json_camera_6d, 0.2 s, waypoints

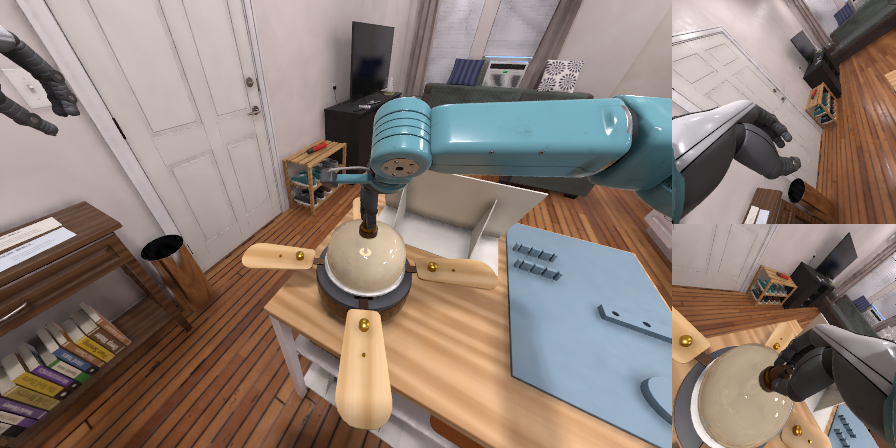R 67 -9 462, -1 78 63, 8 -63 78, 15, tips 11 32 123, 23 61 125, 4 63 125. L -388 -149 308, -1 51 86, 5 86 -51, 26, tips 15 -26 124, 21 -68 125, 5 -68 125. Base. Head 0 39. Camera 544, 0 -78 -63
{"right": {"position": [0.067, -0.009, 0.462], "rotation": [-0.997, -0.052, 0.055, 0.075, -0.626, 0.776], "gripper": 0.015, "thumb": [0.011, 0.032, 0.123], "index": [0.023, 0.061, 0.125], "middle": [0.004, 0.063, 0.125]}, "left": {"position": [-0.388, -0.149, 0.308], "rotation": [0.999, -0.036, 0.035, 0.049, 0.857, -0.513], "gripper": 0.026, "thumb": [0.015, -0.026, 0.124], "index": [0.021, -0.068, 0.125], "middle": [0.005, -0.068, 0.125]}, "base": [0.000, 0.000, 0.000], "head": [0.000, 0.681]}

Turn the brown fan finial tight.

{"right": {"position": [0.068, -0.009, 0.462], "rotation": [-0.990, -0.096, 0.108, 0.144, -0.617, 0.774], "gripper": 0.001, "thumb": [0.022, 0.062, 0.111], "index": [0.020, 0.044, 0.118], "middle": [0.005, 0.052, 0.121]}, "left": {"position": [-0.387, -0.149, 0.309], "rotation": [0.999, -0.031, 0.036, 0.045, 0.855, -0.517], "gripper": 0.026, "thumb": [0.015, -0.026, 0.124], "index": [0.021, -0.068, 0.125], "middle": [0.005, -0.067, 0.125]}, "base": [0.000, 0.000, 0.000], "head": [-0.013, 0.696]}
